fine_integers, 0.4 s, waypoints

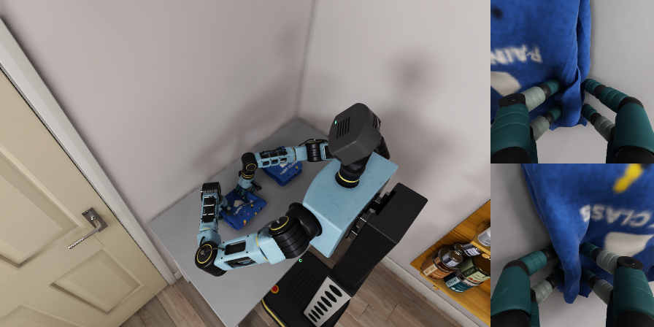R 469 35 17, 0 15 -99, 0 99 15, 19, tips 19 -19 131, 19 17 130, -19 16 129, -19 -16 130. L 469 190 18, 0 -14 -99, 0 99 -14, 25, tips 19 20 131, 19 -21 131, -19 -20 131, -19 19 130. Base. Camera -90 547 1146, 47 -44 -76, -69 -72 -2
46872,3480,1726,-75,-31329,-2297,1920,1872,-1857,13055,1857,1682,12988,-1857,1583,12925,-1857,-1586,12997,46922,18976,1757,44,31302,-2217,2545,1894,2038,13060,1857,-2127,13087,-1857,-2008,13070,-1857,1881,13031,0,0,0

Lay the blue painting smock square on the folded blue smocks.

46854,3990,1632,-79,-31298,-2945,465,1871,-1046,12793,1857,542,12618,-1857,569,12675,-1857,-443,12657,46986,18587,1647,30,31283,-2884,0,1893,253,12433,1857,546,12019,-1857,714,11990,-1857,-707,11934,12,-19,1
